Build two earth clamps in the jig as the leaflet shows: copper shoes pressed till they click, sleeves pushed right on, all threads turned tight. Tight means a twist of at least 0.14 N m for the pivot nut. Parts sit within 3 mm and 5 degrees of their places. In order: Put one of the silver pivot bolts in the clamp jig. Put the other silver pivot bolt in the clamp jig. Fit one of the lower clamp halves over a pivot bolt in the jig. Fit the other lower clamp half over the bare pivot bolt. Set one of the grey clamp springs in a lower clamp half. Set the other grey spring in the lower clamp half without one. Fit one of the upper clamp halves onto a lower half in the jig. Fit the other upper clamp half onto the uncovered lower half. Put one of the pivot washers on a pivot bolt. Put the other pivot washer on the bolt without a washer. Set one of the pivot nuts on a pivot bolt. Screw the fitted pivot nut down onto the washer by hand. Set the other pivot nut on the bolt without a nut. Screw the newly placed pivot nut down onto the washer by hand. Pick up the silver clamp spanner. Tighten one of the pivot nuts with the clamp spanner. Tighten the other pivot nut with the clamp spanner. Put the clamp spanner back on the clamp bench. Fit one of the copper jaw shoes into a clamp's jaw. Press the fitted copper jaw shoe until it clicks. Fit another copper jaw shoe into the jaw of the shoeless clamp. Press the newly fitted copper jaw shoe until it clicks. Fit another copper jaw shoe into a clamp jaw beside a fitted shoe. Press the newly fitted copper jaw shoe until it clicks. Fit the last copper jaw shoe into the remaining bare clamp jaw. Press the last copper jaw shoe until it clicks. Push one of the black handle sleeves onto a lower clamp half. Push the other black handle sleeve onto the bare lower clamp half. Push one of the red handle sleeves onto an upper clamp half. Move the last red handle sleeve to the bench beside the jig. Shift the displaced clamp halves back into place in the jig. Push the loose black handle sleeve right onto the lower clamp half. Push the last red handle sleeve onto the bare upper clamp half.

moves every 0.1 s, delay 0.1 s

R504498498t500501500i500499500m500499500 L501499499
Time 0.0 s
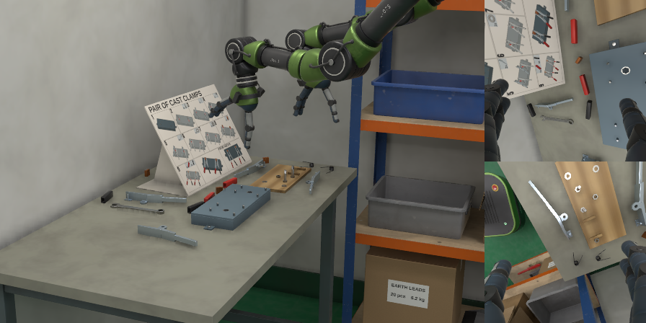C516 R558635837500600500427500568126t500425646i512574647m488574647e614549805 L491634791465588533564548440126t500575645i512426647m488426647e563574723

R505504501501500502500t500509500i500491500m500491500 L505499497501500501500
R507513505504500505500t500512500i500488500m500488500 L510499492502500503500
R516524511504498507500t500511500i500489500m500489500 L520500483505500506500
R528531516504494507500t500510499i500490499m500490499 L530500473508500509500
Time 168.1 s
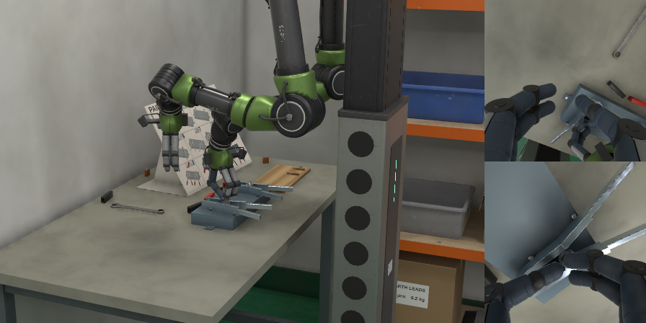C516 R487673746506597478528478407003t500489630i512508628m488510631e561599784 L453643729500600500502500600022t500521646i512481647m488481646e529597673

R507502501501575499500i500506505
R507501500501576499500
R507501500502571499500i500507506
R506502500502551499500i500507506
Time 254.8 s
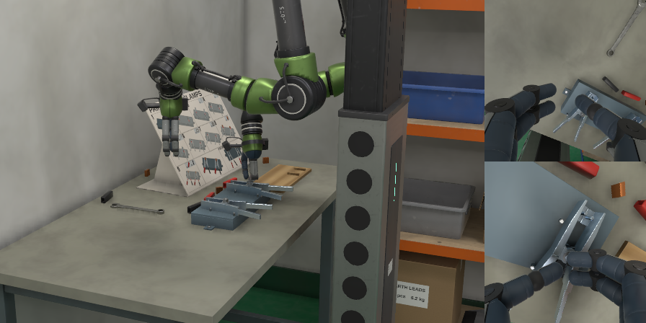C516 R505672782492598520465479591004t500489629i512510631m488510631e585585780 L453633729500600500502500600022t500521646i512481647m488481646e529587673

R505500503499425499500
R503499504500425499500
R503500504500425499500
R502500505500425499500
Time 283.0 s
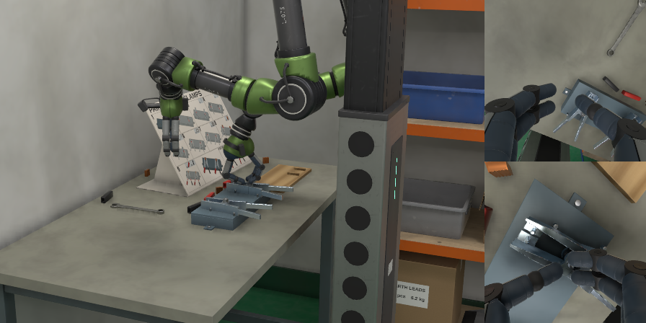C516 R502674783520598506595480524006t500489629i512511631m488513631e588584781 L453633729500600500502500600022t500521646i512481647m488481646e529587673

R503490501m500495501
R502485501
R502484501m500497498
R502488500i500497497m500500498
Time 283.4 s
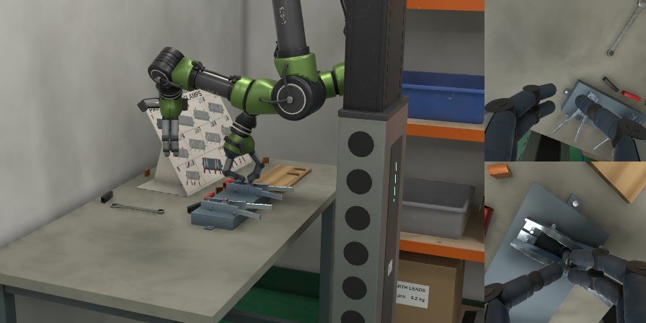C516 R502671783520598505595480524006t500489629i512516635m488508633e589583781 L453633729500600500502500600022t500521646i512481647m488481646e529587673

R502493499i500494496m500502498
hold
R500499500
R500500500
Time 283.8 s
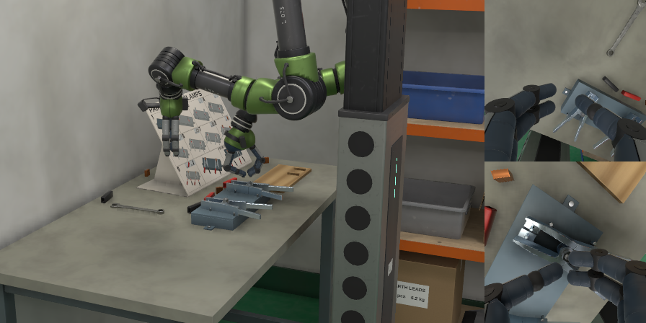C516 R503669783520598505595479523004t500489629i512511631m488510631e590583781 L453633729500600500502500600022t500521646i512481647m488481646e529587673

hold
hold
R501498500
R500496500
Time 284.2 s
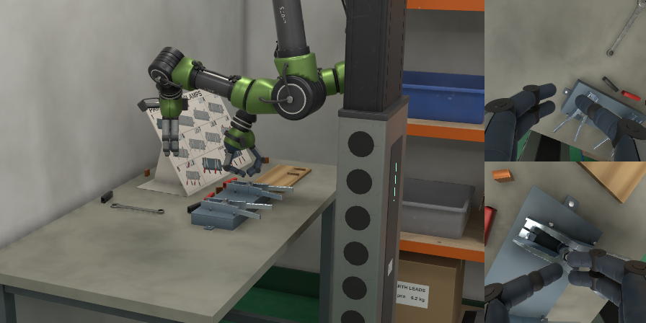C516 R503669783520598505595479523004t500489629i512510631m488510631e590583781 L453633729500600500502500600022t500521646i512481647m488481646e529587673

R500495500
hold
hold
R501500499
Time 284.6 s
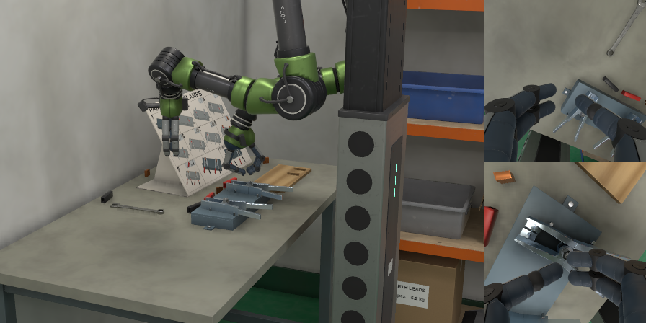C516 R503668783520598505595479523004t500489629i512510631m488510631e590583781 L453633729500600500502500600022t500521646i512481647m488481646e529587673

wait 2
Lt500501501i500498501m500498501
Lt500512504i500488504m500487504
Lt500531505i500469505m500469505
Lt500542501i500454500m500459501
